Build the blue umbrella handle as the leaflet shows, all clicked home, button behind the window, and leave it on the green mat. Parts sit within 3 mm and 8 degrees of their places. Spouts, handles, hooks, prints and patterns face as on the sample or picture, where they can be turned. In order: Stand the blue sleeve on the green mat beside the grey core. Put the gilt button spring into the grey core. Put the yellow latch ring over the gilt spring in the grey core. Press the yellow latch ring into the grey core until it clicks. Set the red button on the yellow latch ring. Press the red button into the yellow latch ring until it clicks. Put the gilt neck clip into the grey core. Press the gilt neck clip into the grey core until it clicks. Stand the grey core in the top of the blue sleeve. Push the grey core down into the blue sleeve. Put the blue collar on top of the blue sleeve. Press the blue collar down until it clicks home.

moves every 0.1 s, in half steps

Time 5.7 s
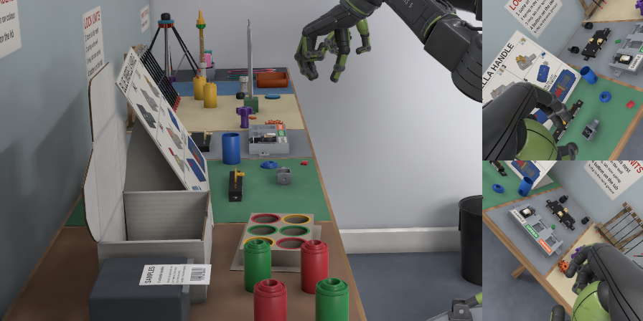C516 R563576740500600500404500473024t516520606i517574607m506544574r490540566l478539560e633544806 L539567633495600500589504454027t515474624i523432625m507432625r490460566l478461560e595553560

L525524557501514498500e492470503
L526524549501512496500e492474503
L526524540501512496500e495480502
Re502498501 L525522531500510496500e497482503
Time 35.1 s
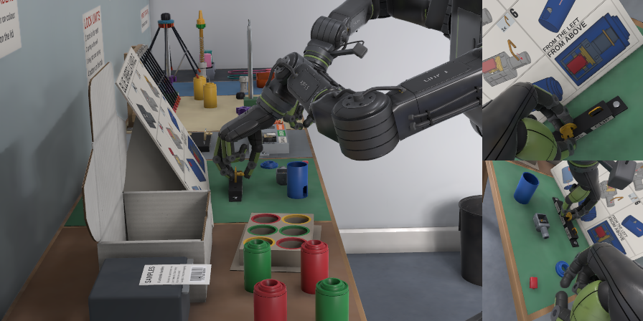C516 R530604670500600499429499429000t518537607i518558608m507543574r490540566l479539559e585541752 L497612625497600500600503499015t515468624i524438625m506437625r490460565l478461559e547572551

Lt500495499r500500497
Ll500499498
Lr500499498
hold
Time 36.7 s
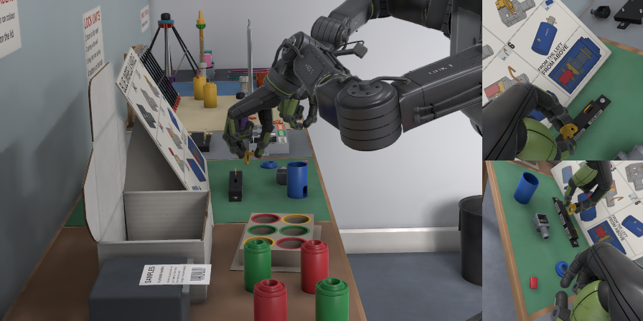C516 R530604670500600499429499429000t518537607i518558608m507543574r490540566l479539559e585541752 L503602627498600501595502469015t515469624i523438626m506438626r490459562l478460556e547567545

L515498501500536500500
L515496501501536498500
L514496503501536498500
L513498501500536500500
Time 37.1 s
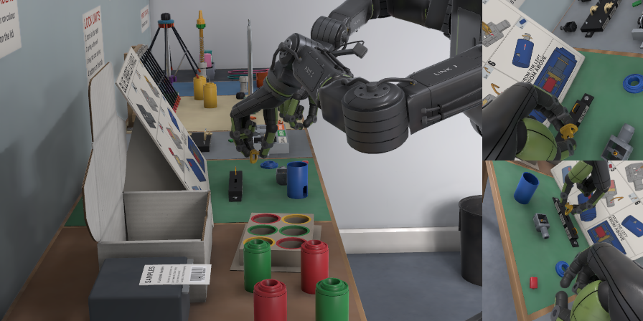C516 R530604670500600499429499429000t518537607i518558608m507543574r490540566l479539559e585541752 L506602628499600501583501444015t515469624i523438626m506438626r490459562l478460556e549567540

L513498501498536499500
L515498501499536497500
L515498501501536498500
L515498501500536500500
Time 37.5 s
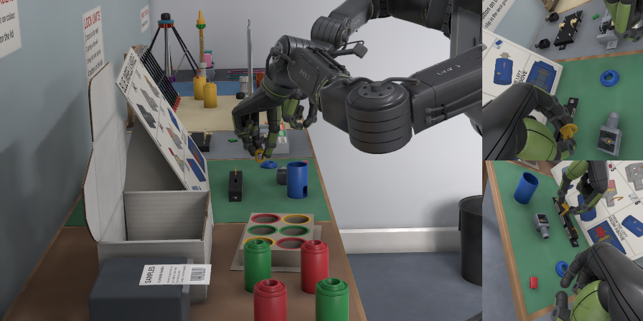C516 R530604670500600499429499429000t518537607i518558608m507543574r490540566l479539559e585541752 L509602628501600500564500424015t515469624i523438626m506438626r490459562l478460556e550566538

L514498503500536500500
L514498503500536500500
L514498503498536499500
L516498502498536499500e496492505
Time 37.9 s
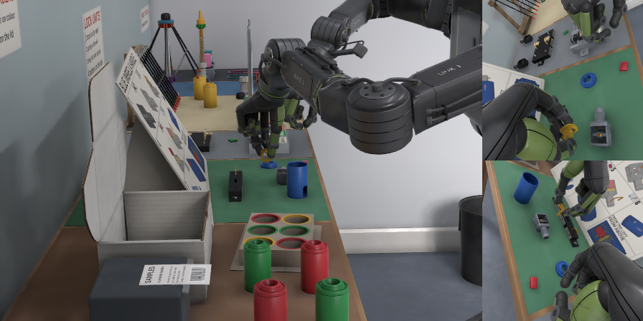C516 R530604670500600499429499429000t518537607i518558608m507543574r490540566l479539559e585541752 L512602629501600499541499409015t515469624i523438626m506438626r490459562l478460556e550566538

L515498501500536500500
L515498501500536500500
L516500502498536499500
L514498503498536499500
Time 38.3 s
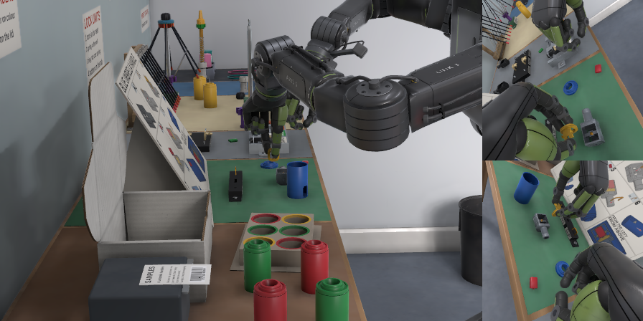C516 R530604670500600499429499429000t518537607i518558608m507543574r490540566l479539559e585541752 L515602630501600498514498401015t515469624i523438626m506438626r490459562l478460556e549565540

L518504505498530499500
L524516505500518500500
L521518502500508500500
L511508500
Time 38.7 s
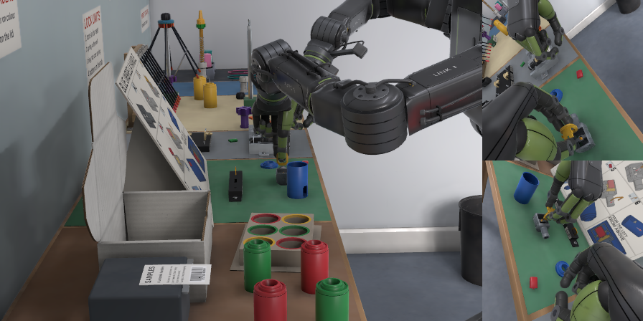C516 R530604670500600499429499429000t518537607i518558608m507543574r490540566l479539559e585541752 L519605631501600497499498400015t515469624i523438626m506438626r490459562l478460556e548567542

hold
hold
L500504496506500496500
L498510493509500493500
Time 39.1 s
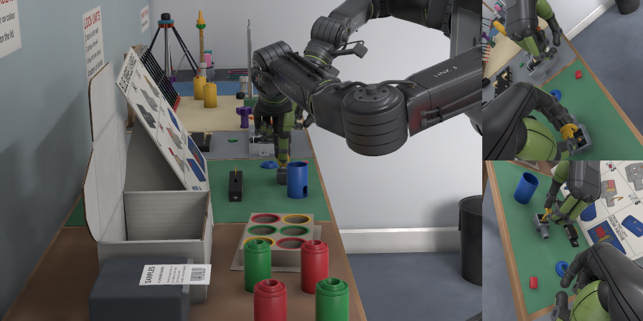C516 R530604670500600499429499429000t518537607i518558608m507543574r490540566l479539559e585541752 L519605631502600499498499400015t515469624i523438626m506438626r490459562l478460556e549568541

L498516493508498495500
L501516496
L503514499500500500500
L502510501
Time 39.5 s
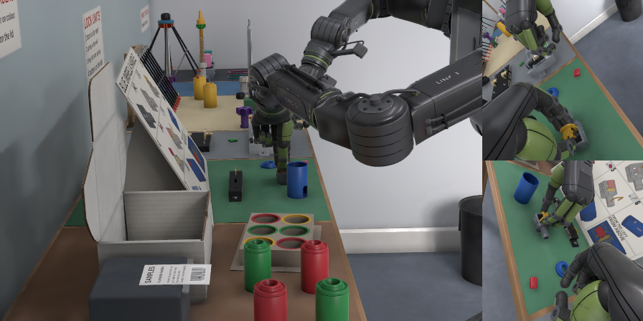C516 R530604670500600499429499429000t518537607i518558608m507543574r490540566l479539559e585541752 L519609631505600503499503400015t515469624i523438626m506438626r490459562l478460556e550571540

L501506503
hold
hold
hold
Lt500498500i500501500m500501500
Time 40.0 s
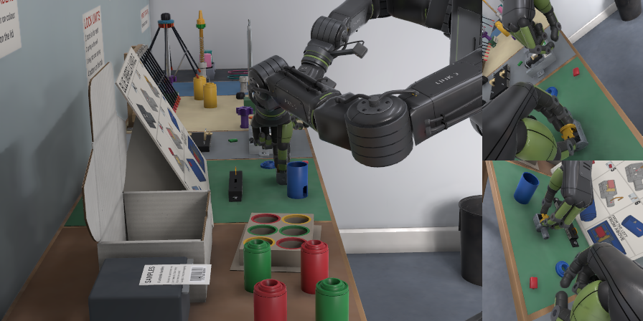C516 R530604670500600499429499429000t518537607i518558608m507543574r490540566l479539559e585541752 L519610631505600502499502400015t515469624i523438626m506438626r490459562l478460556e550572541

Lt500501500i500501500m500501500
Lt500502500i500498500m500498500
Lt500503500i500496500m500496500
hold
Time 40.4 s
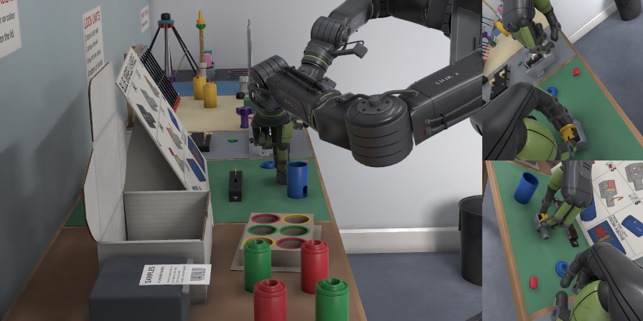C516 R530604670500600499429499429000t518537607i518558608m507543574r490540566l479539559e585541752 L519610631505600502499502400019t514471625i523437626m506437626r490459562l478460556e550572541

Lt500501500
Lm500498500
hold
hold
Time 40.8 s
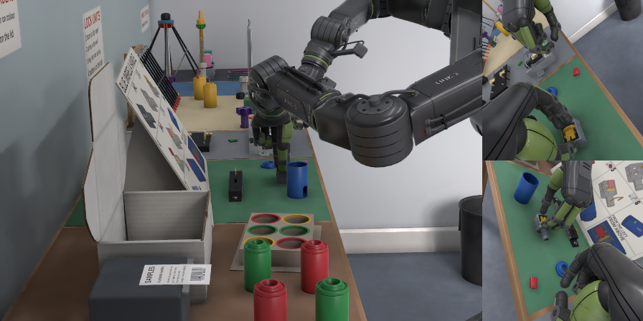C516 R530604670500600499429499429000t518537607i518558608m507543574r490540566l479539559e585541752 L519610631505600502499502400022t514472625i523435626m506434625r490459562l478460556e550572541

hold
hold
Lm500499501
hold
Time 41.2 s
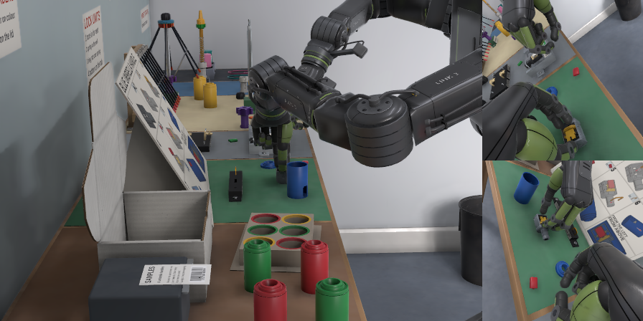C516 R530604670500600499429499429000t518537607i518558608m507543574r490540566l479539559e585541752 L519610631505600502499502400023t514472625i523435626m506434625r490459562l478460556e550572541

hold
L503496503499502502500
L503492510499504504500
L504492517498506506500
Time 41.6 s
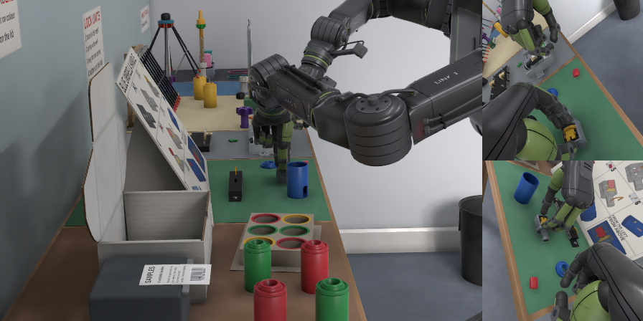C516 R530604670500600499429499429000t518537607i518558608m507543574r490540566l479539559e585541752 L519609632504600502497502400023t514472625i523435626m506433626r490459562l478460556e550571542

L506496519497508507500m500501500
L505504515498506506500
L502510505
L503512499
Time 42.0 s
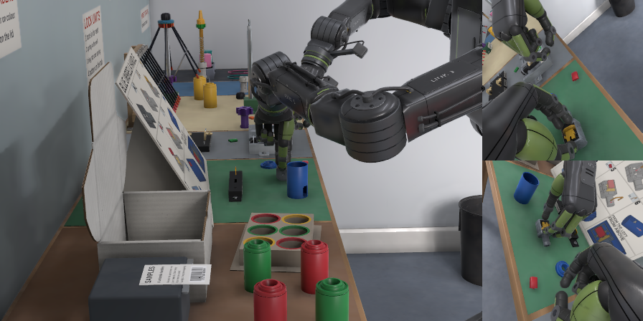C516 R530604670500600499429499429000t518537607i518558608m507543574r490540566l479539559e585541752 L519610635500600500493500400022t514473625i523435626m506435626r490459562l478460556e548571545

L501516496m500499500
L501518496498500499500
Lt501498499i500498500
Lm500498501
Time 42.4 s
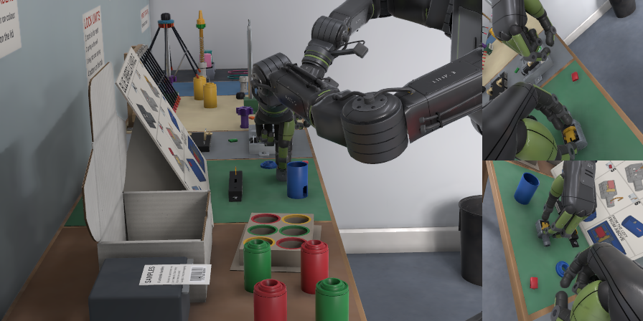C516 R530604670500600499429499429000t518537607i518558608m507543574r490540566l479539559e585541752 L519610636500600501493501400022t514474625i523436625m506436625r490459562l478460556e549572545

Lt501497499i500497501m500497501
L501514496
L501504496i500496502
L501494498t501497500m500497501
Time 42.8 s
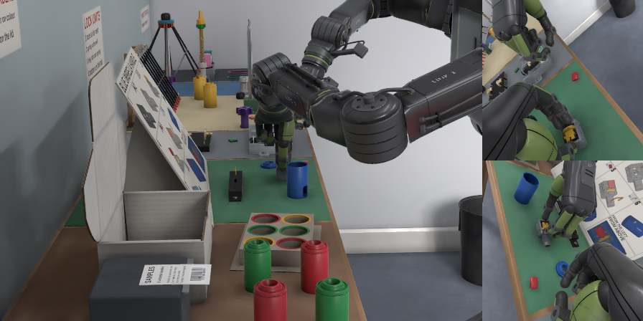C516 R530604670500600499429499429000t518537607i518558608m507543574r490540566l479539559e585541752 L519610635500600501493501400023t515472624i523434626m506434625r490459562l478460556e548571545

L501486503498502499500m500498501
L503482508500504500500t500499500i500500499m500500501
L505486515500506500500t500501500m500501500r500500501l500500501
L504494519500506500500i500501499m500502499r500500502
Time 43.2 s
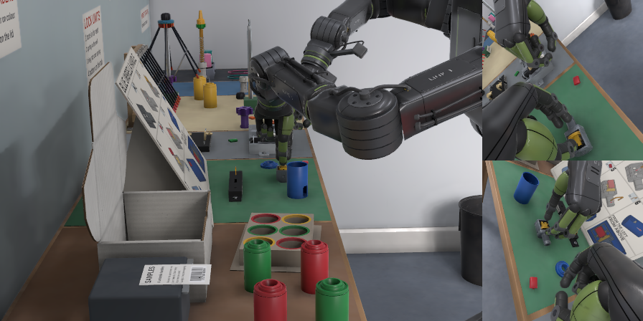C516 R530604670500600499429499429000t518537607i518558608m507543574r490540566l479539559e585541752 L520608637501600500490500400022t515471624i523433626m506433626r490459563l478460557e547570547

L502498511500504500500i500501500l500500502
L503500503r500500502
hold
Li501501500l501501501
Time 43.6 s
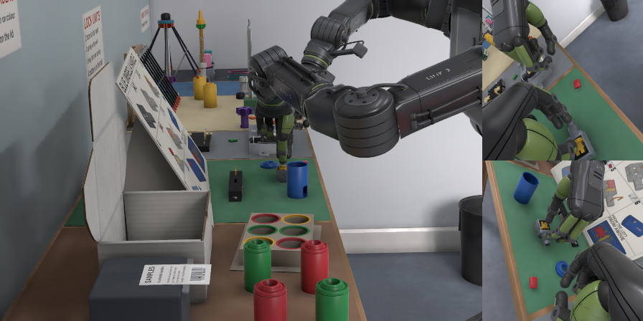C516 R530604670500600499429499429000t518537607i518558608m507543574r490540566l479539559e585541752 L520608639501600500489500401022t515472624i523434626m506434625r490459565l478460559e547570549

Lr500501501
L501504496502496501500e500496494
L501510496502490501500
L501512496
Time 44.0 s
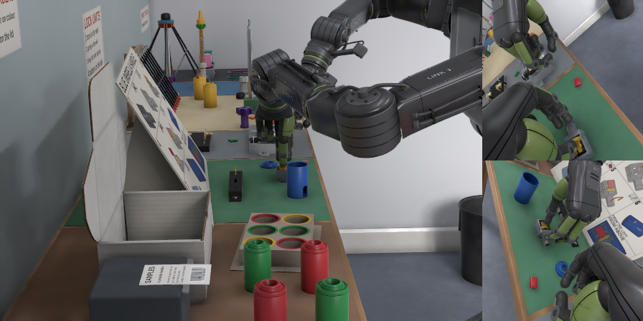C516 R530604670500600499429499429000t518537607i518558608m507543574r490540566l479539559e585541752 L520610639501600500493500400022t515472624i524435626m506434625r490460566l479461559e547570547

L501514496
L501514498
L501516498
L501518496t500502501
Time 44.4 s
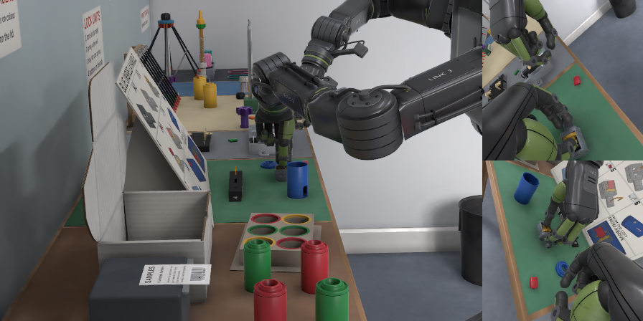C516 R530603670500600499429499429000t518537607i518558608m507543574r490540566l479539559e585541752 L520611639500600501493501400019t515469623i524435626m506434625r490460566l479461559e547571547

L501516496498500499500
Lt499505502
L503516497500500500500t500506502
Lt500506502
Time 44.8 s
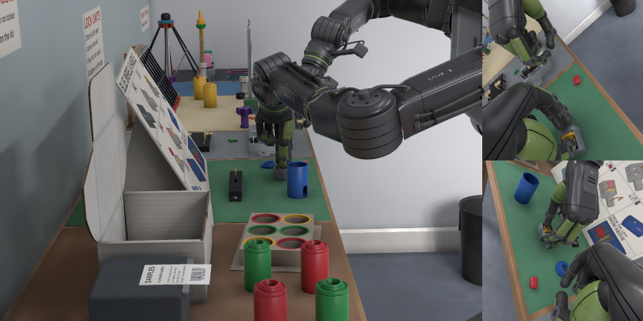C516 R530604670500600499429499429000t518537607i518558608m507543574r490540566l479539559e585541752 L520611639499600500493500400019t514469624i524435626m506434625r490460566l479461559e547571548

Lt501506502
L501514496t501507502
L501504496
L501492496t502507502
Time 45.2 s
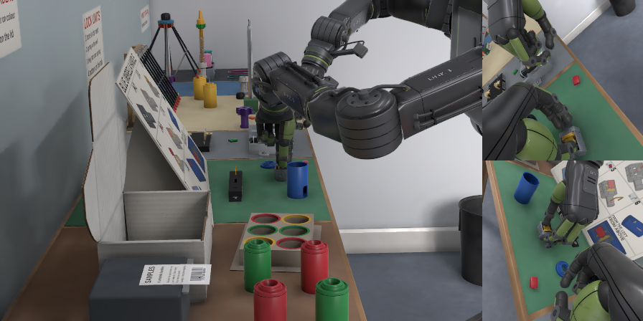C516 R530604670500600499429499429000t518537607i518558608m507543574r490540566l479539559e585541752 L520610639500600499493499400023t515473625i524435626m506434625r490460566l479461559e547571548

L501474496
L501464498t501501500
L503474499t500497499
Lt499496499
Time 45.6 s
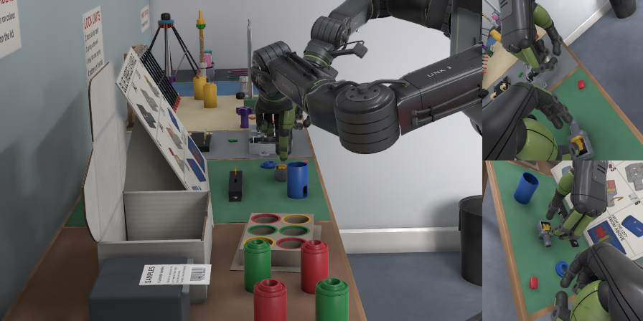C516 R530604670500600499429499429000t518537607i518558608m507543574r490540566l479539559e585541752 L520606639500600500493500400024t516474625i524435626m506434625r490460566l479461559e547568547

hold
hold
R501502496500508500500t500490501i499509499 L503482471500498500500
R502506494500520500500 L503466441500496500500
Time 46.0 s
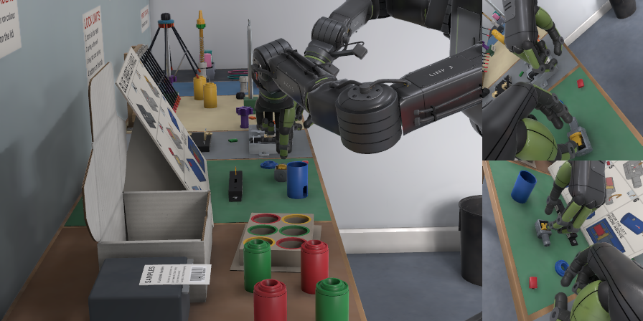C516 R530604670500600499426499433006t518532607i518562608m507543574r490540566l479539559e585541752 L520603635500600500494500400023t515472625i524435626m506434625r490460566l479461559e547568545

R504508491501528498500 L503454420500488500500
R504510491501532498500t500498499 L505448408500478500500
R501512492500534500500 L505444403500474500500e539468414
R501512492502536501500e473504486 L505444403501474498500e543462422
